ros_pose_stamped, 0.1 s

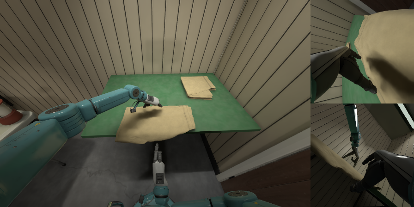R 349 -10 -4, 91 0 -42, 42 -1 91, 54, tips 15 -1 125, 15 94 126, 6 43 74. L 632 14 54, 42 2 -91, -4 100 0, 71, tips 15 12 123, 16 -106 124, 6 -43 76. Base. Head 0 45. Camera 150 0 563, 71 0 -71, 0 -100 0
right_pose: {position: {x: 0.3490, y: -0.0099, z: -0.0041}, orientation: {x: 0.597, y: 0.594, z: 0.383, w: 0.379}}
right_gripper: {position: 0.0545}
right_thumb: {thumb_x: 0.0151, thumb_y: -0.0009, thumb_z: 0.1245}
right_index: {index_x: 0.0151, index_y: 0.0940, index_z: 0.1255}
right_middle: {middle_x: 0.0065, middle_y: 0.0432, middle_z: 0.0740}
left_pose: {position: {x: 0.6316, y: 0.0143, z: 0.0536}, orientation: {x: -0.019, y: 0.976, z: 0.004, w: 0.215}}
left_gripper: {position: 0.0713}
left_thumb: {thumb_x: 0.0151, thumb_y: 0.0119, thumb_z: 0.1231}
left_index: {index_x: 0.0158, index_y: -0.1056, index_z: 0.1238}
left_middle: {middle_x: 0.0057, middle_y: -0.0432, middle_z: 0.0762}
base: {forward: 0.0000, left: 0.0000, turn_left: 0.000}
head: {pan: -0.002, tilt: 0.786}

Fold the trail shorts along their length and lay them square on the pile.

right_pose: {position: {x: 0.3488, y: -0.0101, z: -0.0039}, orientation: {x: 0.597, y: 0.594, z: 0.383, w: 0.379}}
right_gripper: {position: 0.0544}
right_thumb: {thumb_x: 0.0152, thumb_y: -0.0006, thumb_z: 0.1245}
right_index: {index_x: 0.0151, index_y: 0.0942, index_z: 0.1255}
right_middle: {middle_x: 0.0064, middle_y: 0.0432, middle_z: 0.0741}
left_pose: {position: {x: 0.6316, y: 0.0143, z: 0.0531}, orientation: {x: -0.019, y: 0.976, z: 0.004, w: 0.215}}
left_gripper: {position: 0.0637}
left_thumb: {thumb_x: 0.0151, thumb_y: 0.0033, thumb_z: 0.1241}
left_index: {index_x: 0.0148, index_y: -0.0997, index_z: 0.1249}
left_middle: {middle_x: 0.0065, middle_y: -0.0435, middle_z: 0.0746}
head: {pan: -0.004, tilt: 0.786}
